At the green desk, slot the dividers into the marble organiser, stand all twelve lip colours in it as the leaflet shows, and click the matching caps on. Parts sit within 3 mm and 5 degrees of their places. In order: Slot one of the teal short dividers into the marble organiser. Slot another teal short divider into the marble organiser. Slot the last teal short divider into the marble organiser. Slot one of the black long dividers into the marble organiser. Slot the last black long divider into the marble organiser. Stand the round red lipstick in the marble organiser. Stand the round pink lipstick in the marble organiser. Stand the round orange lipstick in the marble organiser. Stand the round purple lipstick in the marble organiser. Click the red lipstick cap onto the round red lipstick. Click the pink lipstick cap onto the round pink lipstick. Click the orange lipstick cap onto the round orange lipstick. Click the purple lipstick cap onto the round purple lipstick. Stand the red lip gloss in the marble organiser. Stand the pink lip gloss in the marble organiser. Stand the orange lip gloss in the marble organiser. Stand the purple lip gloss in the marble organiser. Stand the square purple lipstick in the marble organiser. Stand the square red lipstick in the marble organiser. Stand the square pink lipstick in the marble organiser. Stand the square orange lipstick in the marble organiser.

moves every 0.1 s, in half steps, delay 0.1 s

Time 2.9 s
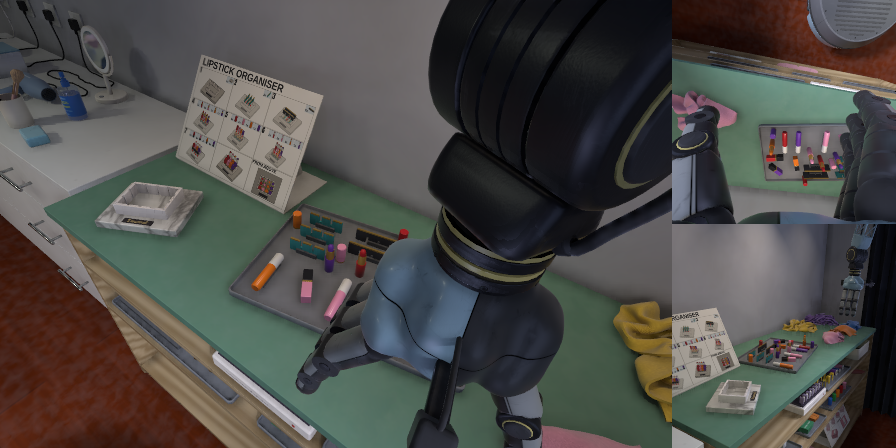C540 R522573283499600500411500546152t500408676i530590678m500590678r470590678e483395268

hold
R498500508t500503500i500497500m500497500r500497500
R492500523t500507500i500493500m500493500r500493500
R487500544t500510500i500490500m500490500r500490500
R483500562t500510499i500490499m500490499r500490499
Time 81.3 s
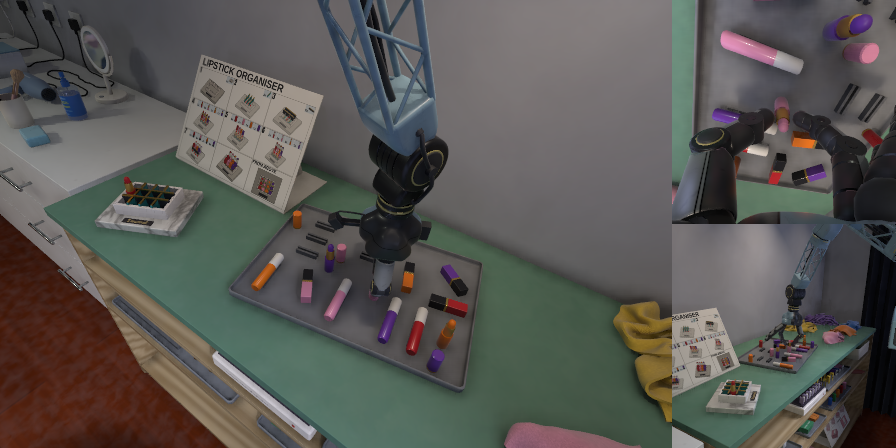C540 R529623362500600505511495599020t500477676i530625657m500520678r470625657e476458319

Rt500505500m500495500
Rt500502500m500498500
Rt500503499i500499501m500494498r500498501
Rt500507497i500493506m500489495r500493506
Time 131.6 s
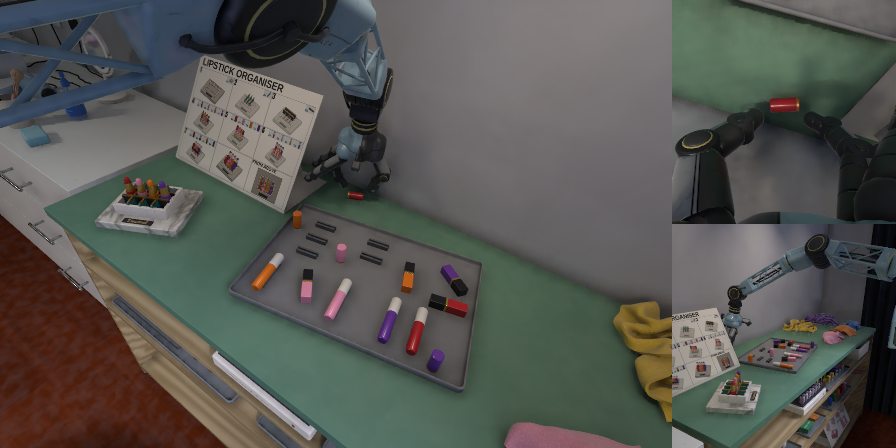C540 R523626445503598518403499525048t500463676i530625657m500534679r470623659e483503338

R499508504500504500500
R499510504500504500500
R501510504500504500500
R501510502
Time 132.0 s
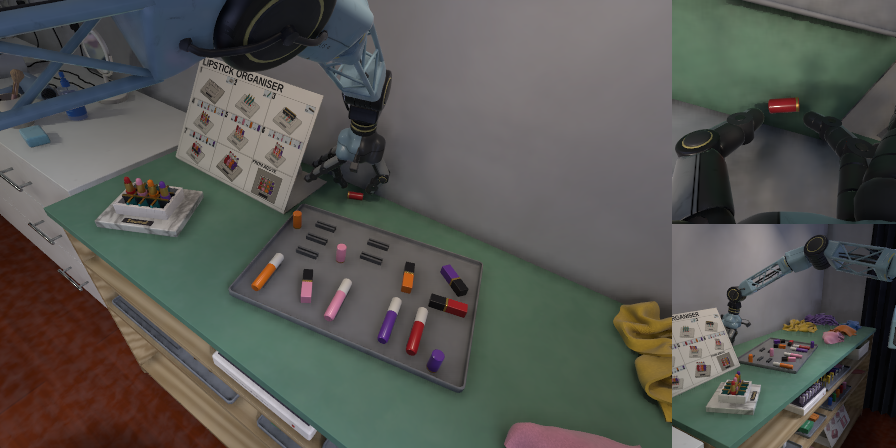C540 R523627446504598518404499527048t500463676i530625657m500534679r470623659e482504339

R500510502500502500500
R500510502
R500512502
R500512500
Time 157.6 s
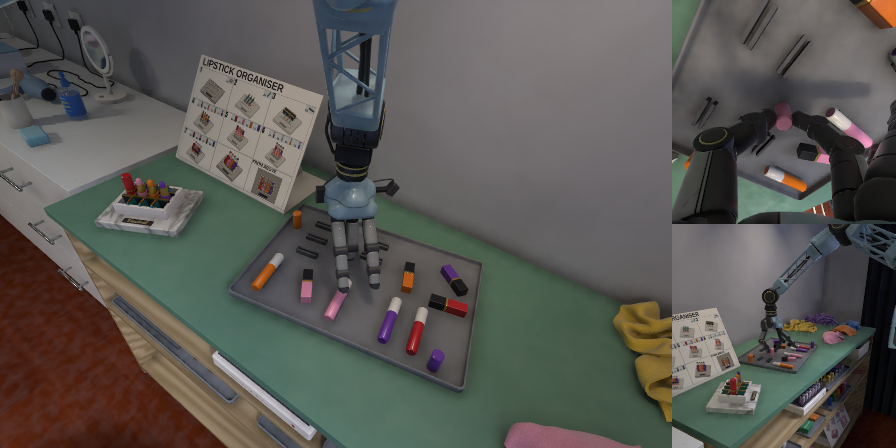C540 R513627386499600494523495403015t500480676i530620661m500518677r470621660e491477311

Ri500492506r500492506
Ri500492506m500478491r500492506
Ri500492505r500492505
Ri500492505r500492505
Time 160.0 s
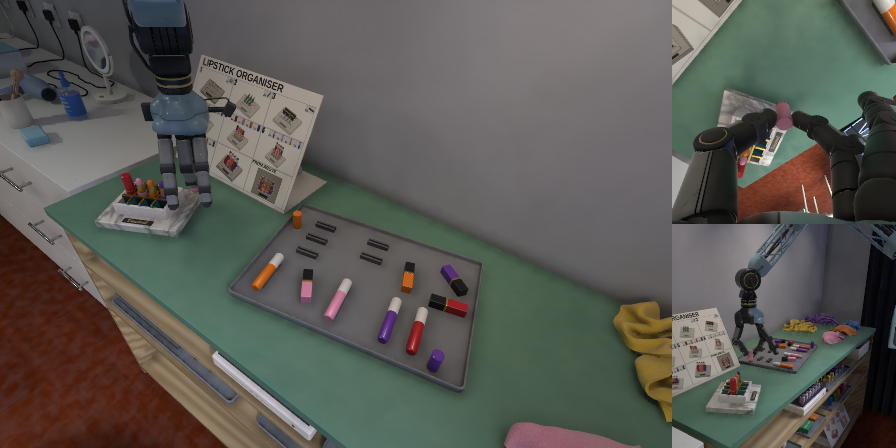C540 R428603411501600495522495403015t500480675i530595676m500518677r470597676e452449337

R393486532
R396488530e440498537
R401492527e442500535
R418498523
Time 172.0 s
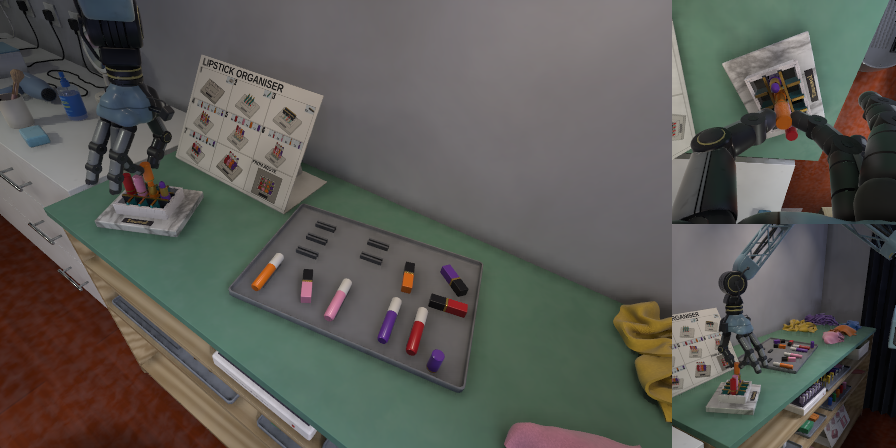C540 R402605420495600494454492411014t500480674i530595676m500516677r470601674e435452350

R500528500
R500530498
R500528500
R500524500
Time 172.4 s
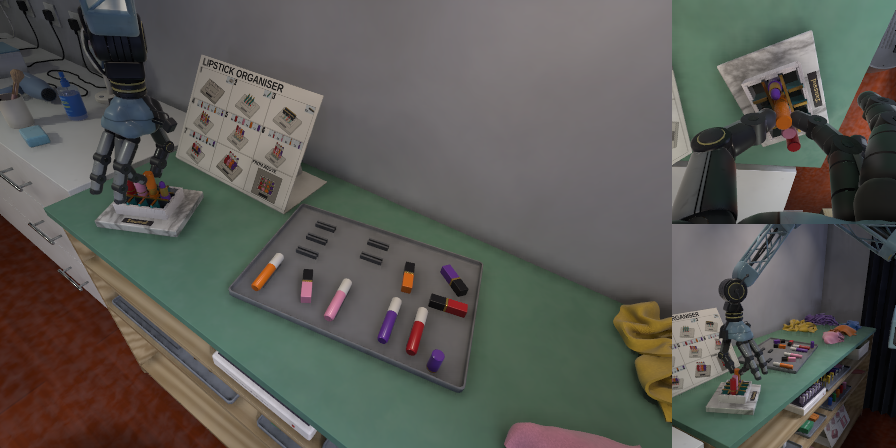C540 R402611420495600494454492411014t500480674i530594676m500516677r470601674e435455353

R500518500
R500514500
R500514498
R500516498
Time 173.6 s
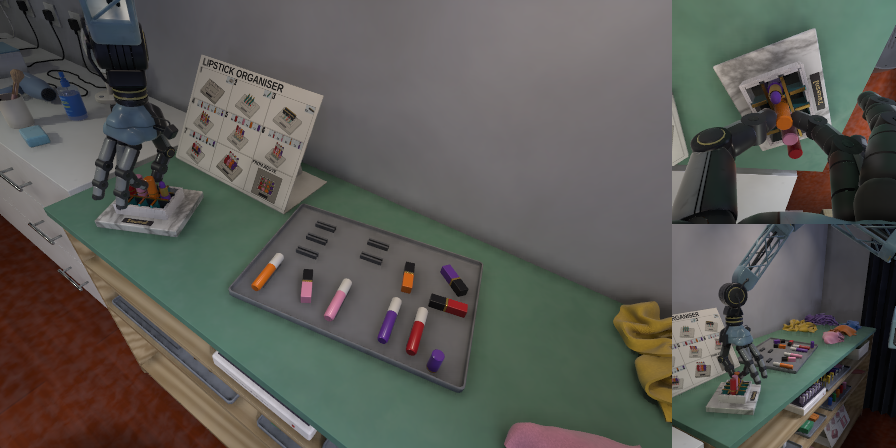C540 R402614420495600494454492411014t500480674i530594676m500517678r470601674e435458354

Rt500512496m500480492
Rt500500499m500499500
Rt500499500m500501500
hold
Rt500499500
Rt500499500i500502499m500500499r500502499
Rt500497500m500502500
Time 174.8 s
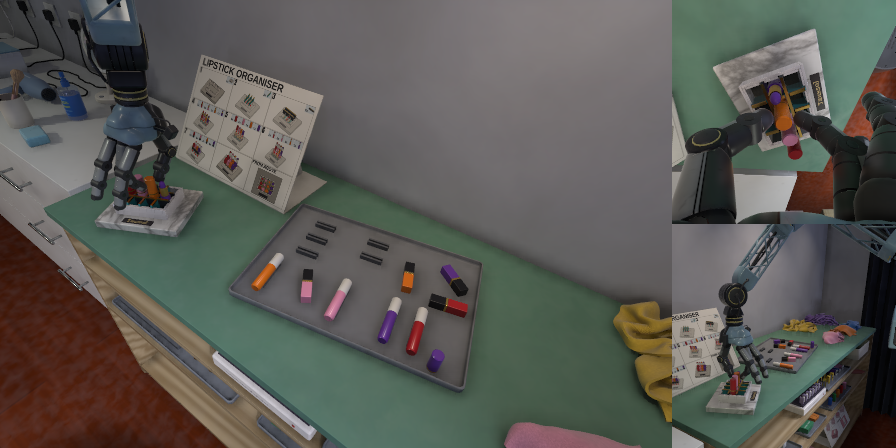C540 R402614420495600494454492411025t500475674i530602672m500522678r470607671e435458355

R515460491i500517489r500513490
R537456476i500512491r500509493e515462463
R563464462
R581480448i500503497r500503497
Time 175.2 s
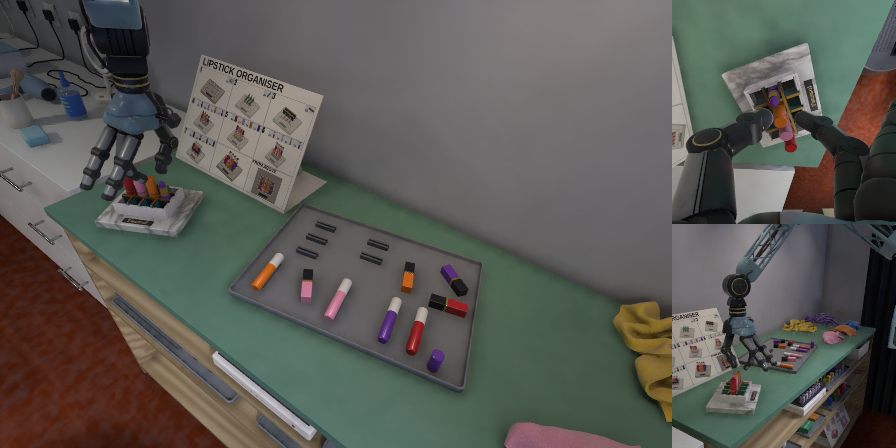C540 R407606416495600494454493411027t500474675i530622660m500524678r470623659e437452349

R592494442i500503497
R595500441
R592500442i500504496
R592502442
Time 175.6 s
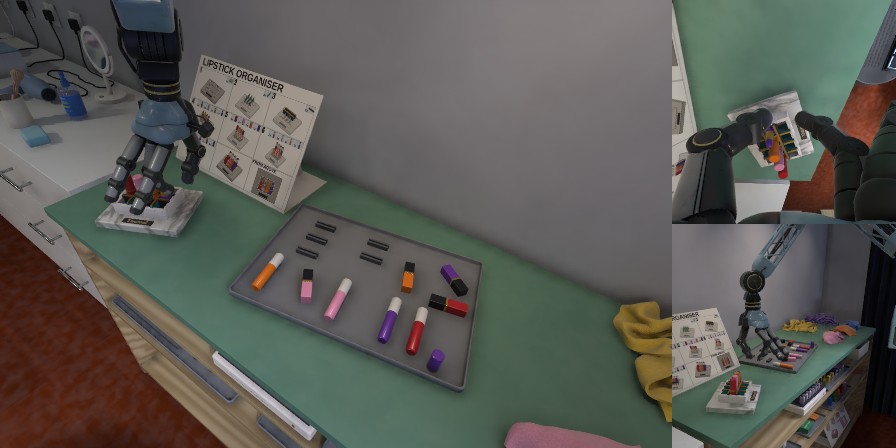C540 R427604404495600494454493411027t500474675i530621660m500524678r470624657e448447338

R592506442
R593506440500500498500i500503497e536490453
R593506440e534492453
R592504442e539498450
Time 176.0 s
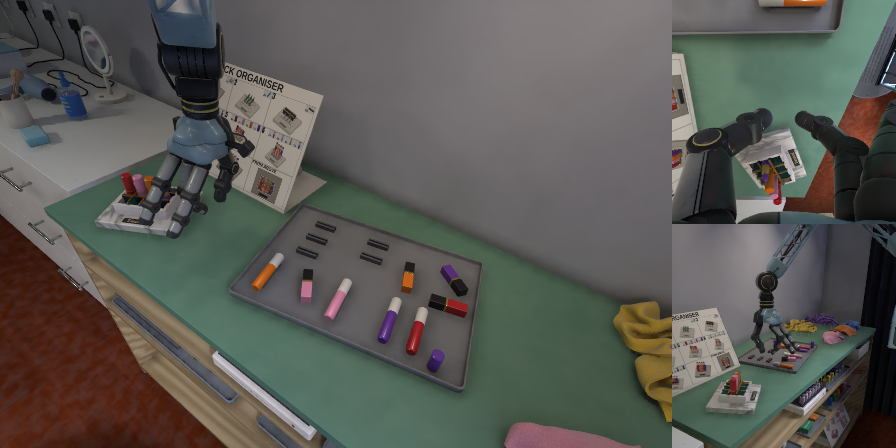C540 R447605391495600495454493411027t500474675i530621660m500524678r470624657e458444326

R594506443i500503497e541502450
R594508443
R592508442
R593508440i500503497
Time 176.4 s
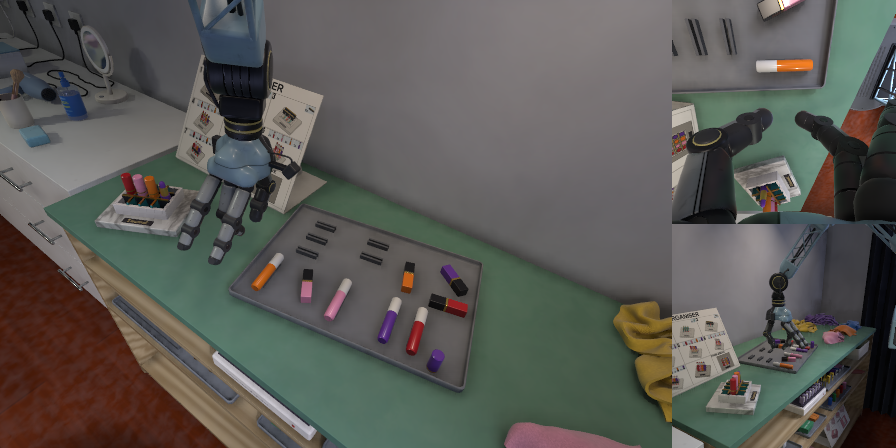C540 R468607378495600495454493411027t500474675i530620661m500524678r470625657e467444315

R593508440
R590510442i500503497
R592510444i500503497
R592510442500500498500i500503497
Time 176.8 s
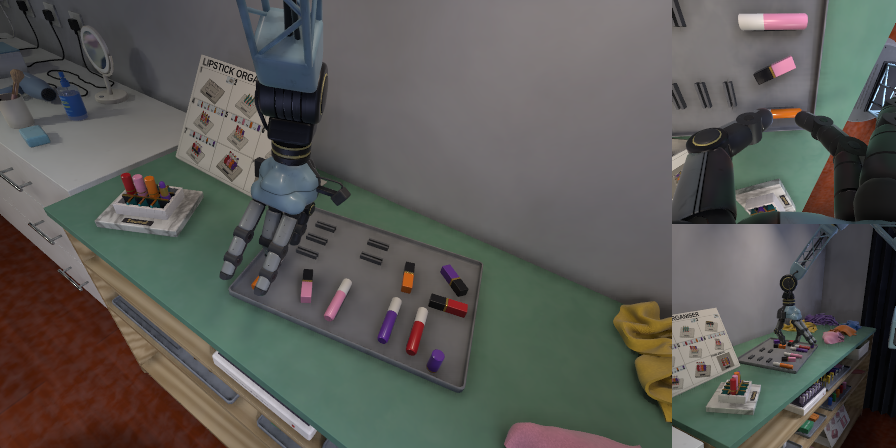C540 R488609365495600495454493411027t500474675i530618663m500524678r470625657e476447302

R593510440i500503497e530512454
R592510442
R592510444i500505496
R592510442
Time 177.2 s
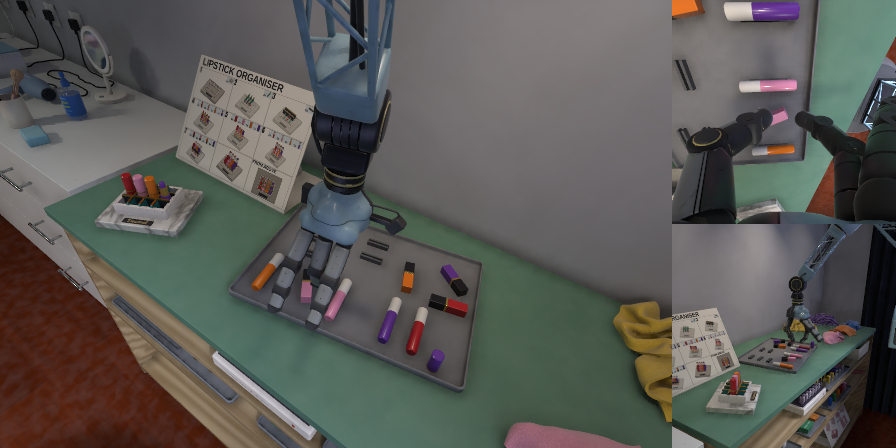C540 R508611353496600495455494411027t500474675i530616665m500524678r470625657e484450291

R592510442
R590512442i500505496
R592514442500500498500i500504496
R590514442
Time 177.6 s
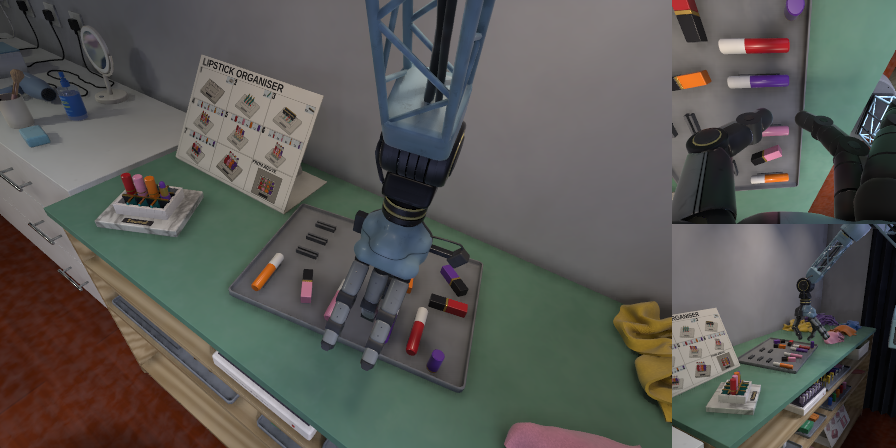C540 R529614340496600495455494411027t500474675i530621660m500524678r470625657e491457279

R588516443i500504496e524532463
R583518446i500503497
R566520457
R546518472
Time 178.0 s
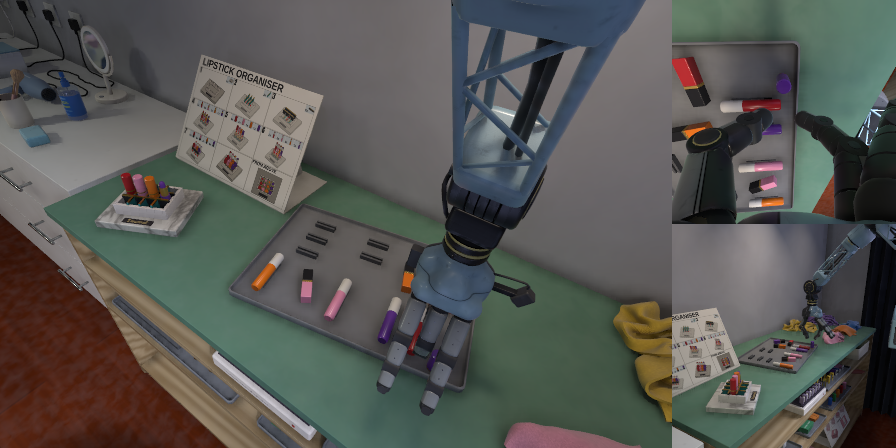C540 R547617328496600495455494411027t500474675i530620661m500524678r470625657e497465270

R524514485i500503497
hold
Ri500503497
Ri500503497
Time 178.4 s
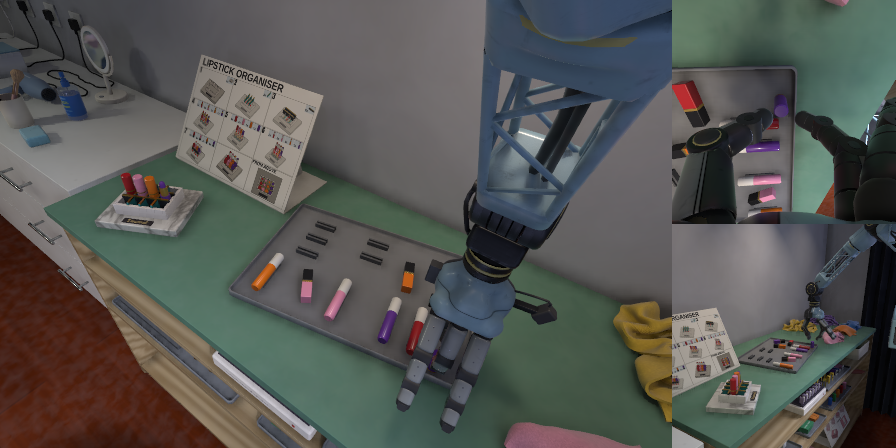C540 R552620325496600495455494411027t500474675i530619662m500524678r470625657e500469267

Ri500503497
R500506502i500503497
R500514502
R499522504i500505496
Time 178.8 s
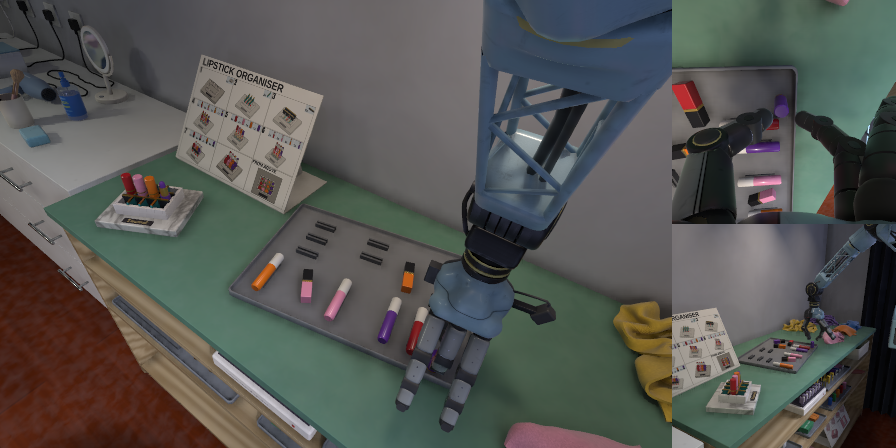C540 R552621325496600495455494411027t500474675i530616665m500524678r470625657e500469268

R499530504i500506495
R498530501i500505496
R498524500i500505496
R500514500i500505496
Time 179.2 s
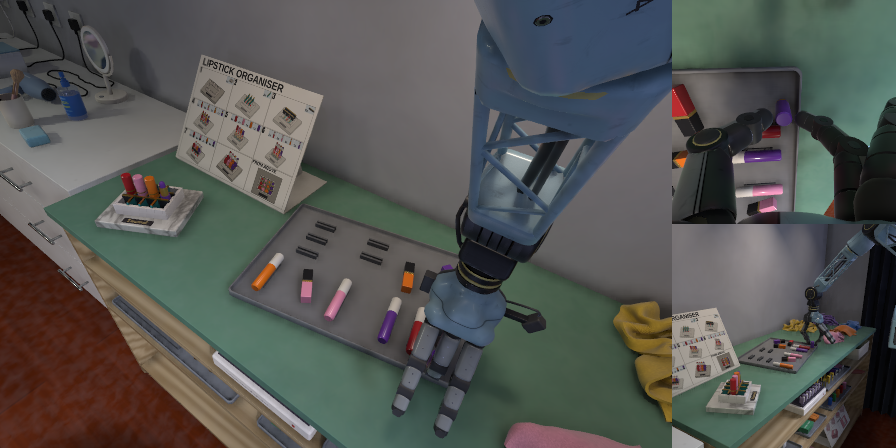C540 R552627326496600495454494411027t500474675i530619662m500524678r470625657e501473269

Ri500505496
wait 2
Ri500502498
Ri500502498m500499500
Rt500504500m500495500
hold
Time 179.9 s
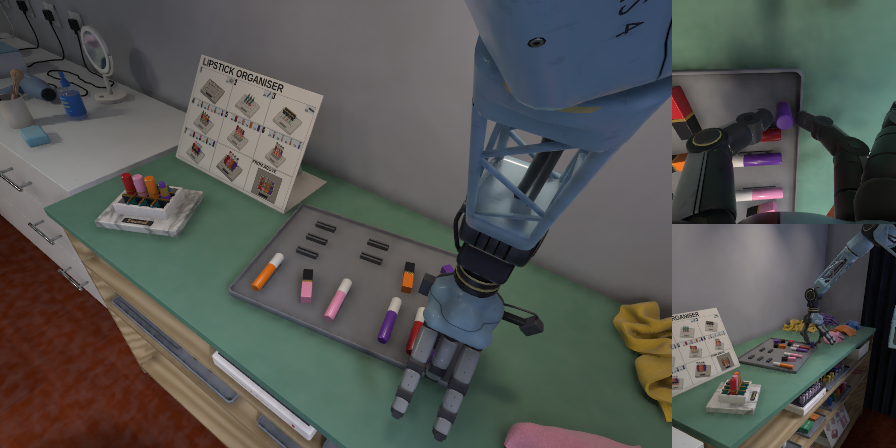C540 R552628326496600495455494411027t500474675i530623659m500524678r470625657e502475269

Ri500502498m500495500
Rt500504500m500495500
Rm500499500
Rt500502499m500495498r500499501
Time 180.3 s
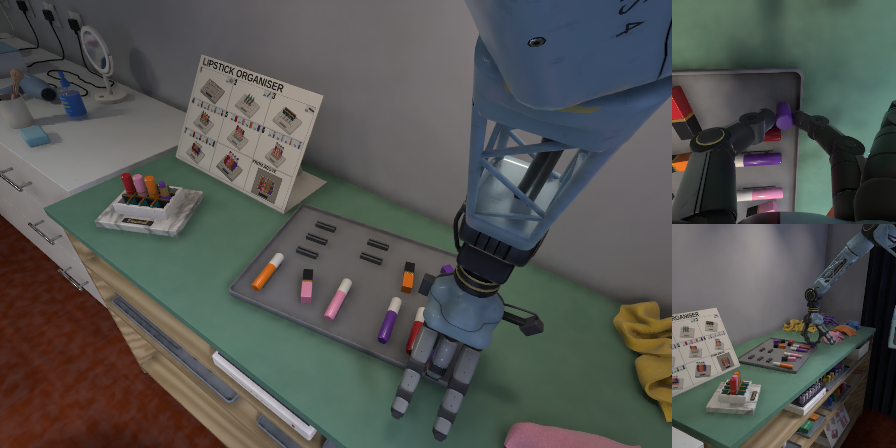C540 R552628326496600495454494411018t500478675i530622659m500519678r470625657e502475269

Rt500507497i500499500m500487494r500495504
Rt500512495i500496504m500478491r500493506
Rt500514495i500493506m500478491r500492506
R498496500i500493505r500492506
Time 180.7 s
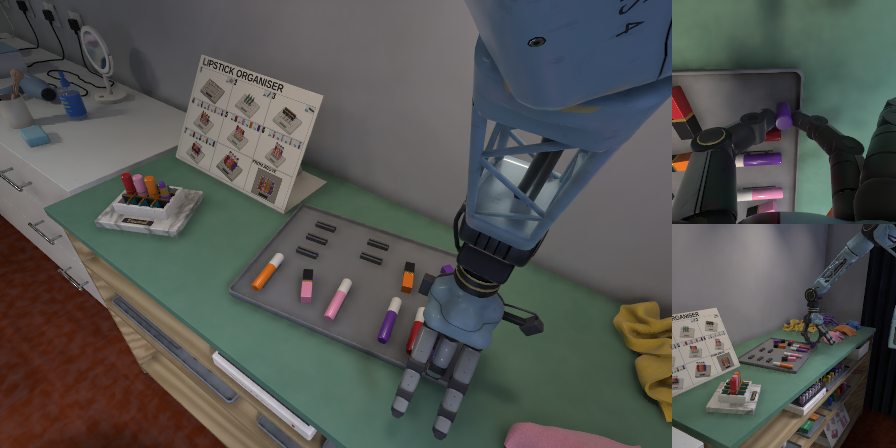C540 R552628326496600495455494411015t500479675i530618663m500517677r470621660e502475269

R496482501t500514495i500493505r500492506
R490464506500498500500i500493505r500492505
R468450523i500493504r500492505
R441446539r500492505
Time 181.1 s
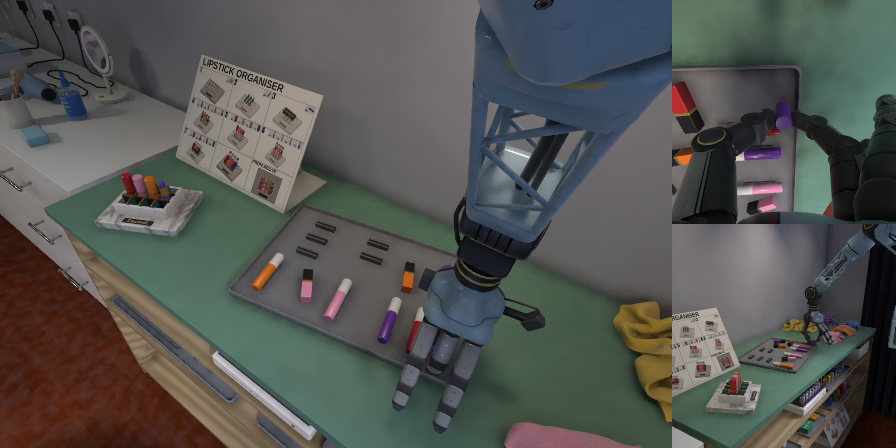C540 R551624326497600495455494411015t500479675i530610669m500517677r470611667e501471269

R421454553i500497502r500492505e464442537
R414464557i500495503r500492504
R409472560r500491504
R407476560i500498501r500493503
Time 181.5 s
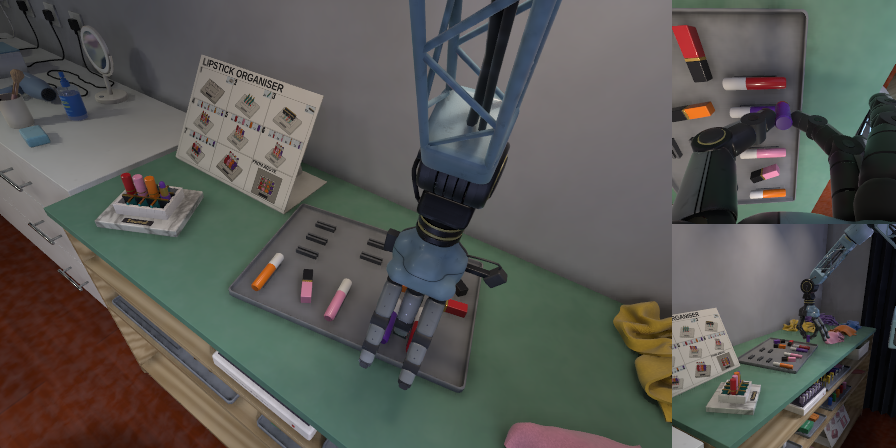C540 R535614336497600495455495411014t500479675i530605672m500517677r470601673e493459276

R407480560i500499500
R407482560
R407482560i500498501
R407484560i500496502e462472553
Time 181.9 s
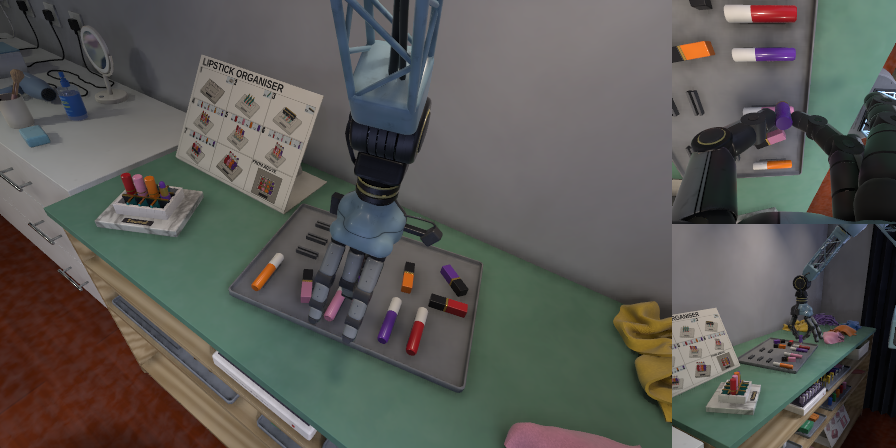C540 R515610350497600495455494411014t500479675i530601674m500517677r470595676e486451285

R407486560
R405488561
R407488560
R407488560500502500500
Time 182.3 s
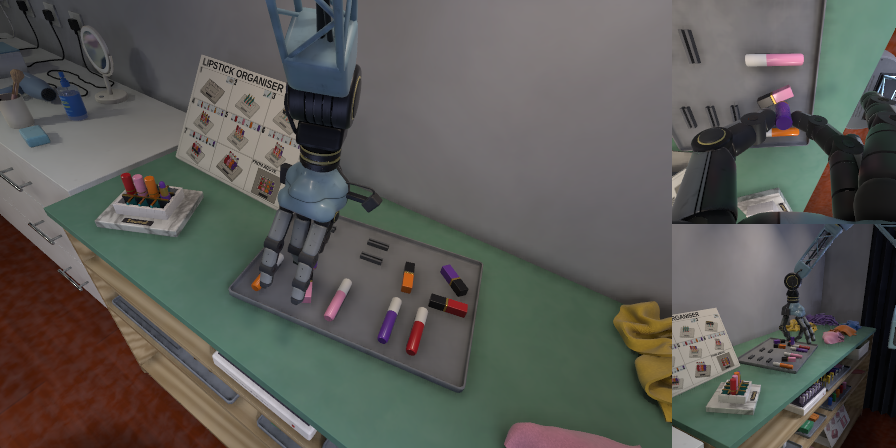C540 R494606363497600495455494411014t500479675i530597676m500517677r470595676e478446297

R405488559
R405488561
R407490562
R407490560e459492552
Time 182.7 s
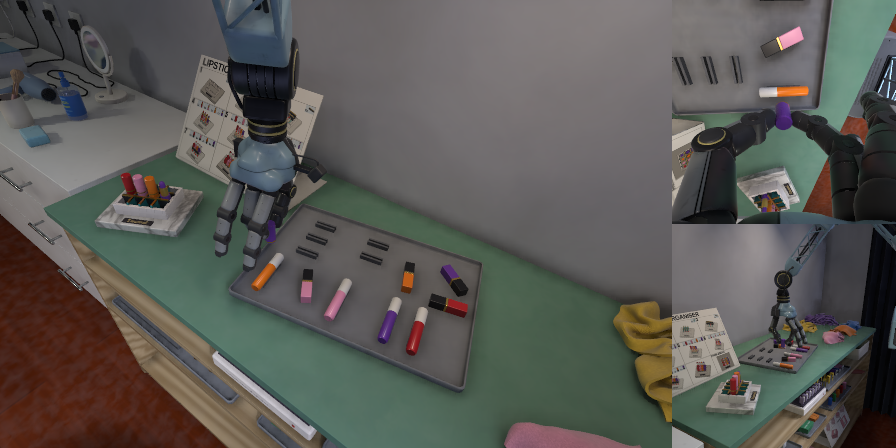C540 R474604376497600495454494411014t500479675i530597676m500517677r470595676e469443309

R405490559e456494553
R405490561e457498551
R407492562501500502500e459500550
R407492560e457502549
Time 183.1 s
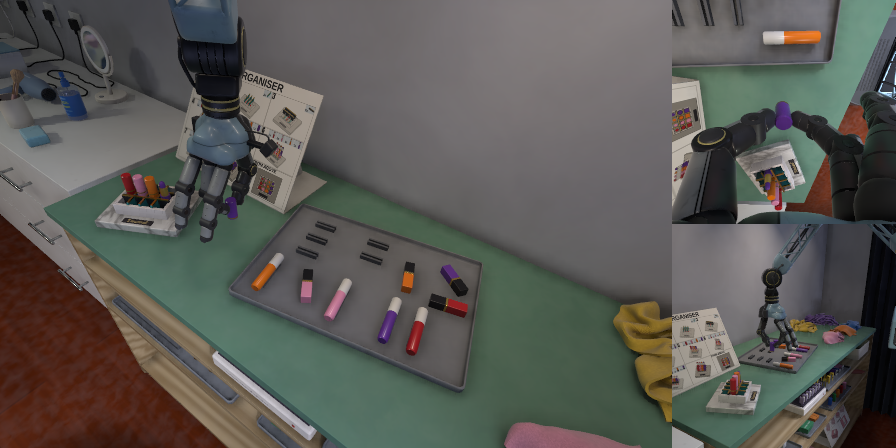C540 R453602389497600495454494411014t500479675i530597676m500517677r470595676e459442321

R407492560e457504549
R405494561e455508551
R405496561e455512551
R407496560e455514549
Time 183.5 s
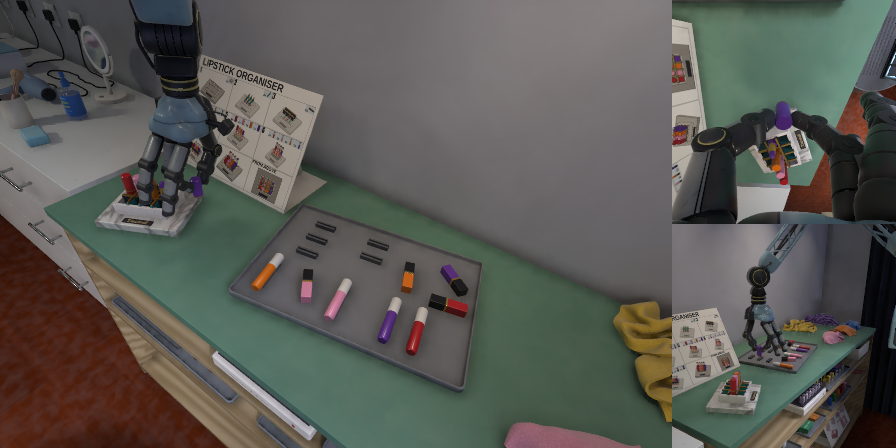C540 R433600403496600495454494411014t500479675i530597676m500517677r470595676e449443332

R412498557e455516549
R419502552e458518545
R441508539e471518536
R463512524e482516524
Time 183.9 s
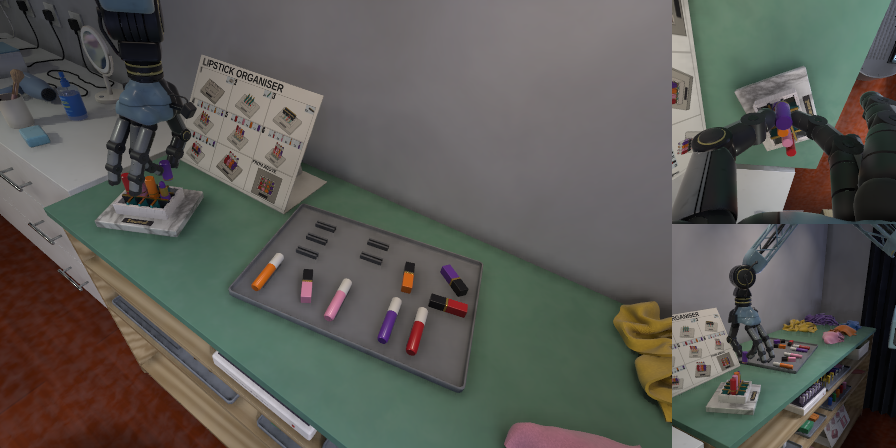C540 R413600415496600495454494411014t500479675i530597676m500517677r470595676e440446343

R485508511e493508513
R495502503e499502504
Re500500500
hold
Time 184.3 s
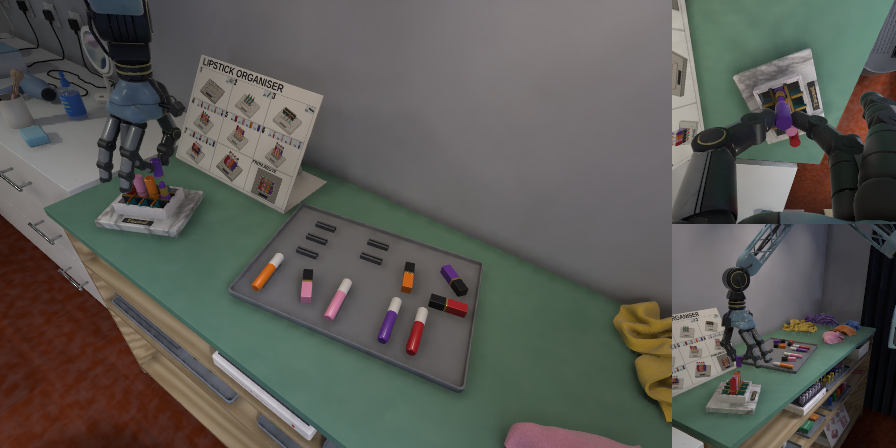C540 R408602419496600495454494411014t500479675i530597676m500517677r470595676e437449347

R500502500t500517493i500499500m500475489r500501500
R500508500500500498500t500523489m500466482
R500516500t500524489i500499500m500465481
R498522500t500524489i500499500m500464481r500499500
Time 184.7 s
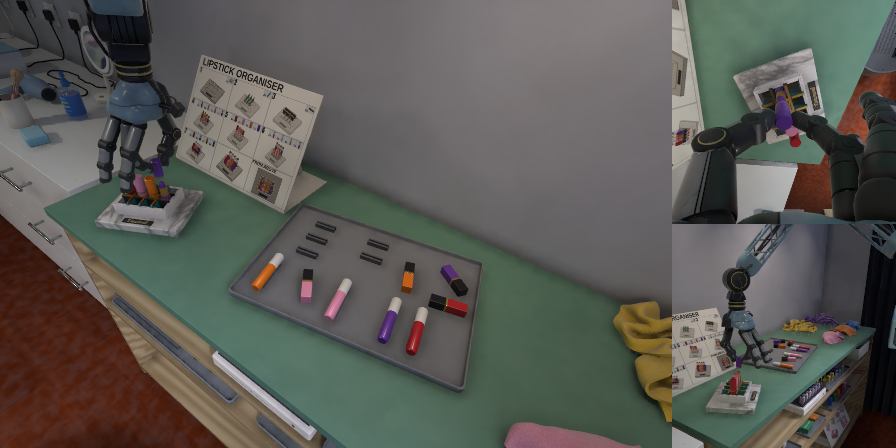C540 R408602419497600496454495411014t500480675i530596676m500517677r470596676e437449347

R500522500
R500522500
R500524500
R500528500
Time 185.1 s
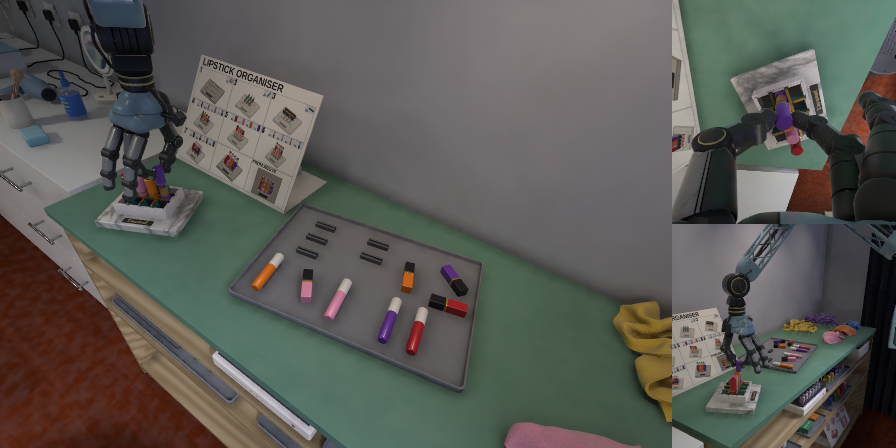C540 R408607419497600496454495411014t500480675i530595676m500517677r470594676e436452349

R500528500
R500526500
R500522500
R500518500
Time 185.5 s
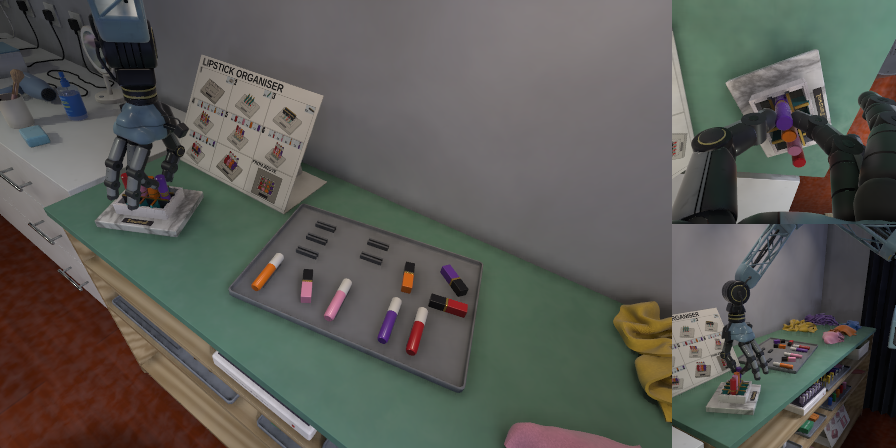C540 R408613419497600496454495411014t500480675i530595676m500517677r470594676e437456352

R500514500
R500516498
R500520498
hold
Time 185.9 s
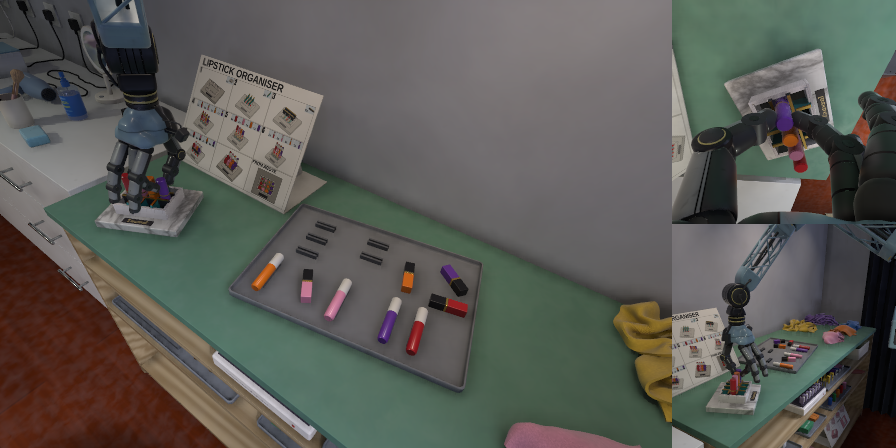C540 R408615419497600496454495411013t500480674i530595676m500517677r470594676e437457353

Rm500463480
R500496498
R500492498
R500492500
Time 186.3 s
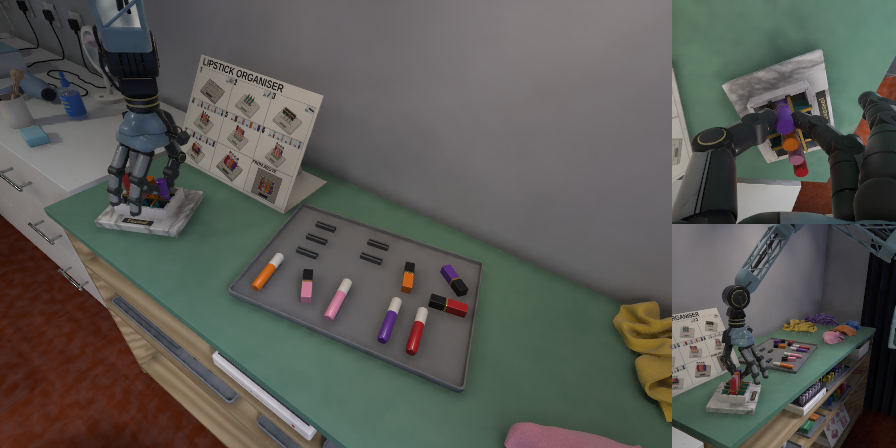C540 R408617419497600496454495411013t500480674i530595676m500517677r470594676e437458354

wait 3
Rt500512496m500480492
Rt500499500m500499500
Rm500500499
Rm500500499
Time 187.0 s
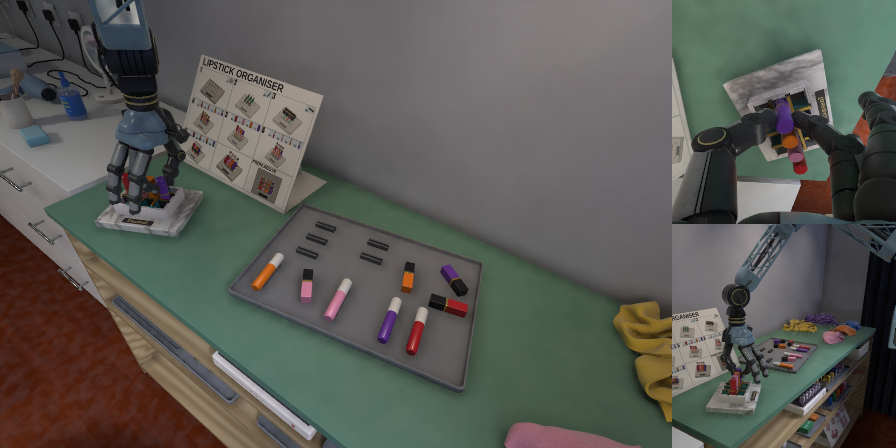C540 R408616419497600496454495411015t500480675i530595676m500518678r470594676e437457353

Rt500500499m500500499
Rt500499500i500502499m500501500r500502499
Rt500497500m500502500
Rt500497500m500502500
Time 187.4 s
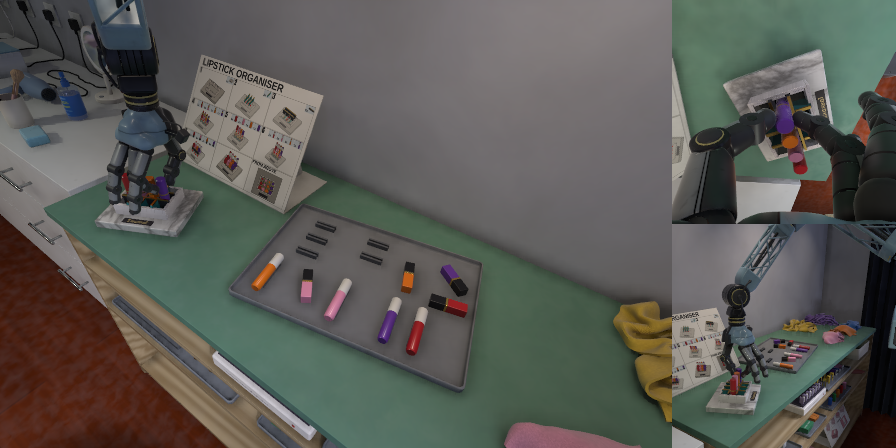C540 R408616419497600496454495411019t500478674i530595676m500520678r470595676e437457353

hold
Ri500513493m500502500r500513494
R500490500t500499501i500517491m500502500r500516491
R500472500t500499501i500516490r500519488
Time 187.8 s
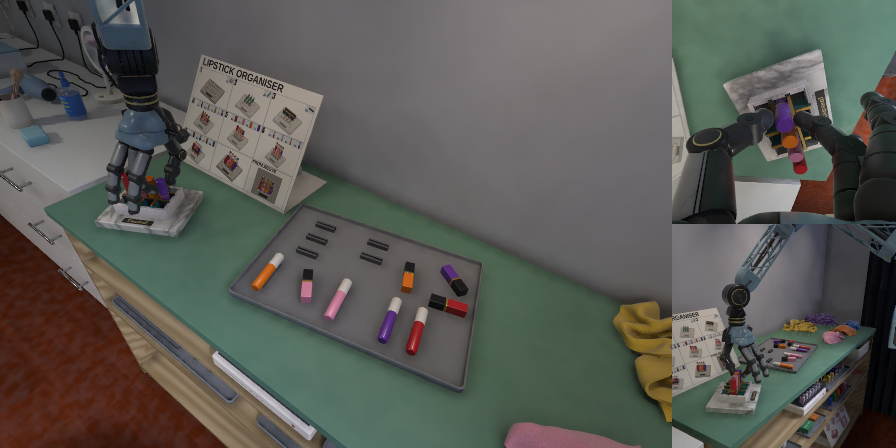C540 R408616419497600496454495411024t500475675i530599674m500522678r470599674e437457353

R512458495500498500500t500499501i500515490r500515489
R530452485500494500500i500512491r500513491
R556462475500488502500i500508493r500507495
R579480462497482503500i500503497r500504497
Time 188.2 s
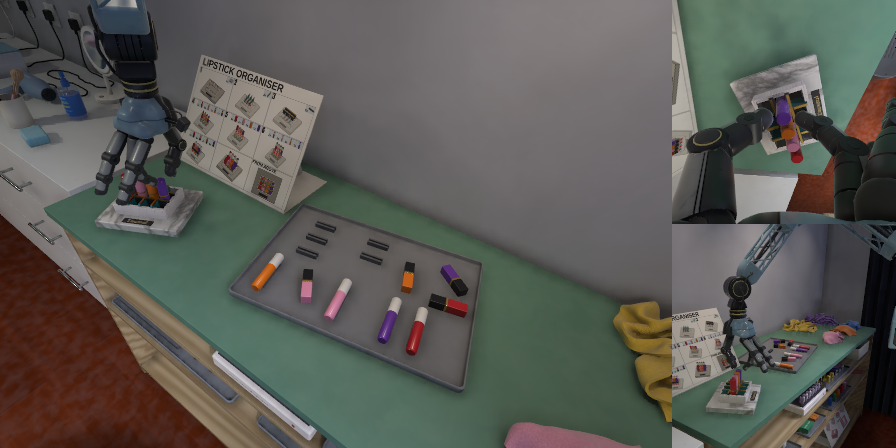C540 R411608418497600496456495410026t500474676i530621660m500523678r470620660e439452348

R592494459497478503500i500503497
R597502456497474503500i500503497r500501499
R593506455497472503500e560506455
R593508457498472501500i500503497e556508456
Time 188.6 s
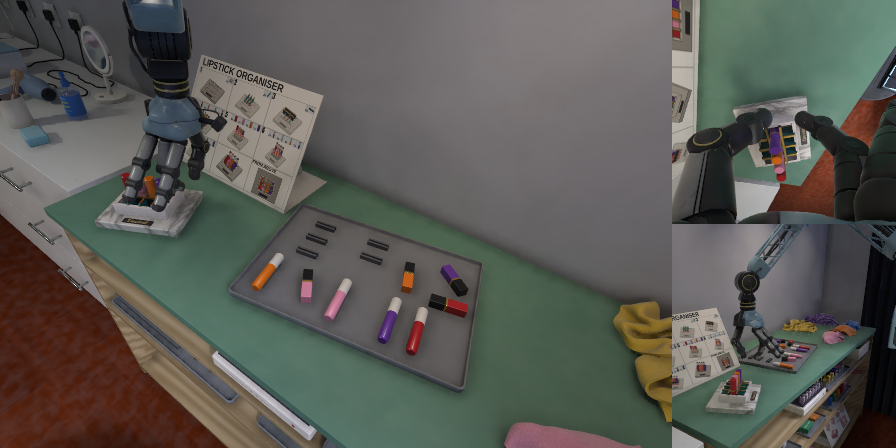C540 R430605409496600494472493404026t500474676i530621660m500523678r470624657e453451338

R591508458500472502500i500503497e558514455
R591510458499472504500e561518453
R591510458497470503500i500503497
R588510460497468503500i500503497
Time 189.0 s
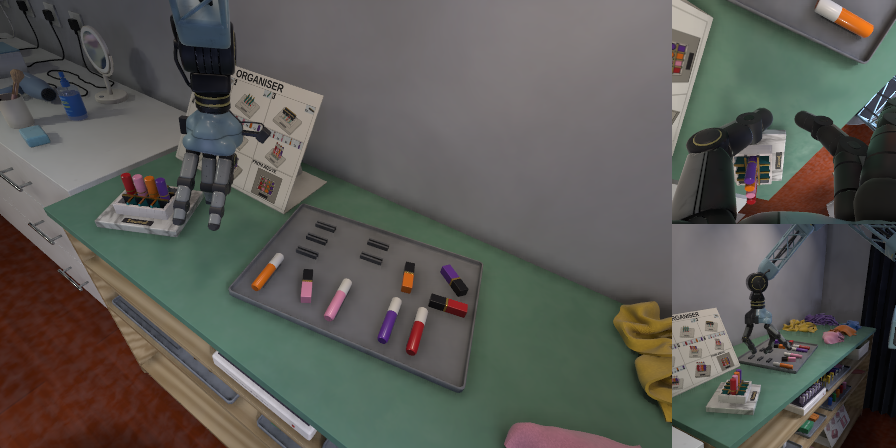C540 R450607399495600492494492401026t500474676i530619662m500523678r470625657e466453327

R586510461499468504500i500506494
R586512461499470504500i500507494
R586512461499470504500
R584512461499468504500i500504497
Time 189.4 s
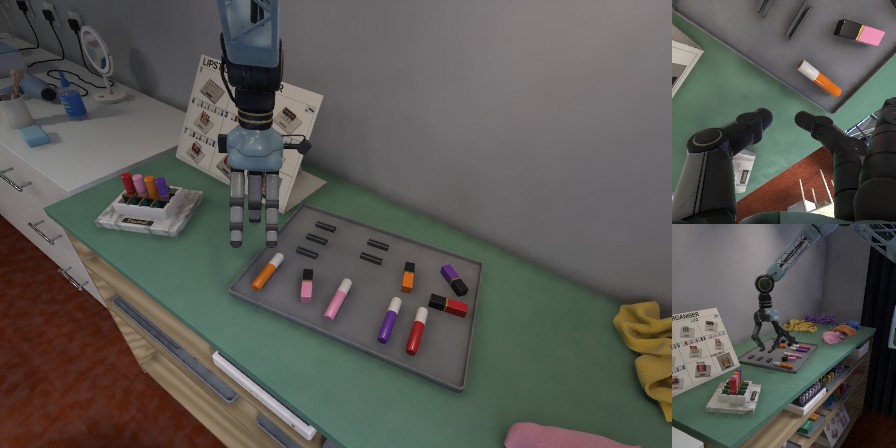C540 R469609391494599490518491402026t500474676i530619662m500523678r470625657e478459316

R584512461497468505500i500502498
R584512461499468506500
R585512463499468504500e535528459
R584512459499470504500i500501499e529526464
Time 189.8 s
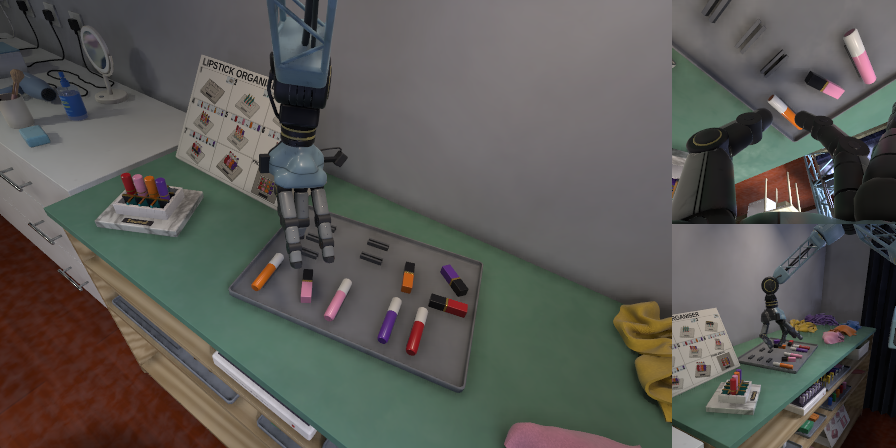C540 R488612382493599487542491410026t500474676i530624658m500523678r470625657e488466306

R586512461499470506500
R586514459499470506500
R588514460499470504500
R586514459501470504500
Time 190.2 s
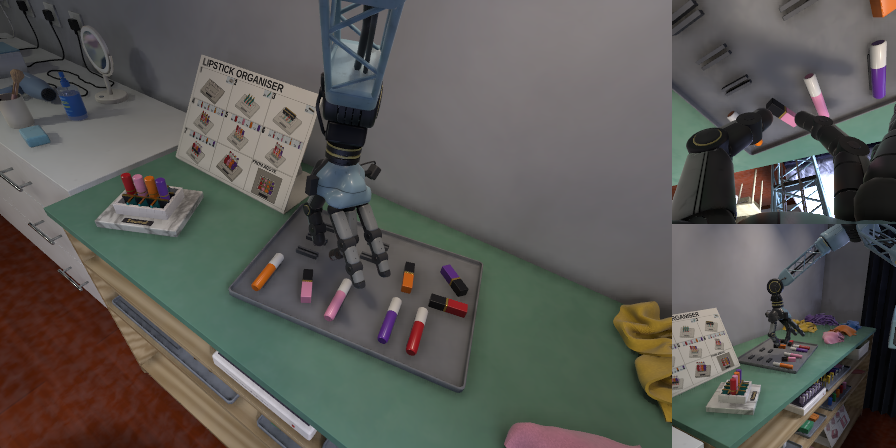C540 R507615373492598484563493423026t500474676i530624657m500524678r470625657e495473296

R588516460501470506500
R591518456499472506500
R593518457499474504500
R592518459499474504500
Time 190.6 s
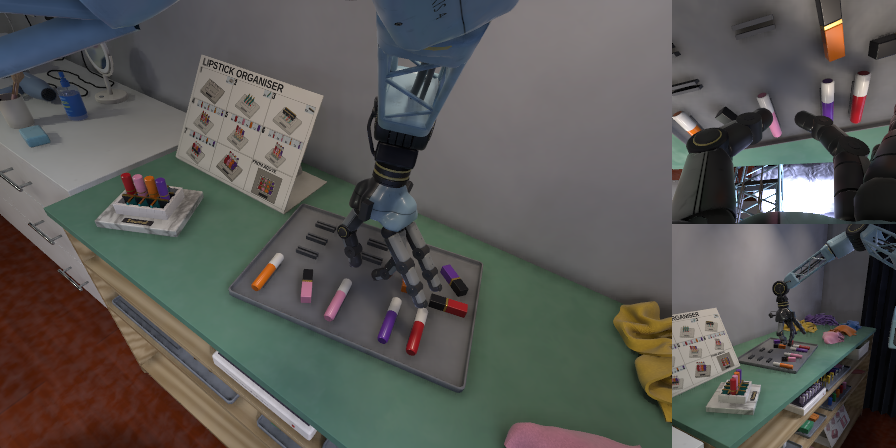C540 R526618364491598483579497439026t500474676i530625657m500524678r470625657e502482288

R591520458499476504500
R584522461499480504500
R568522467500486502500
R546522478500490500500
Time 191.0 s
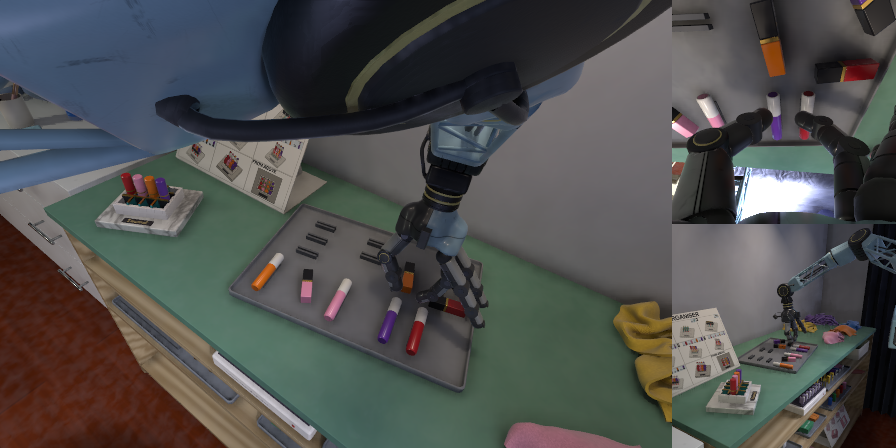C540 R546623355490598481589500454026t500474676i530625657m500524678r470625657e506493283

R523518489
R509508496500498498500
R500500500
hold
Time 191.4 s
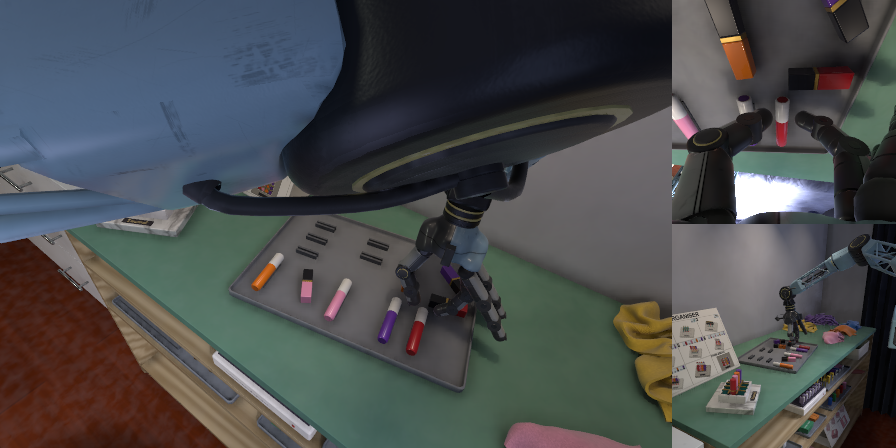C540 R553626352490598480591501459026t500474676i530625657m500524678r470625657e508498282

hold
hold
hold
R498504501
R497508503500498498500
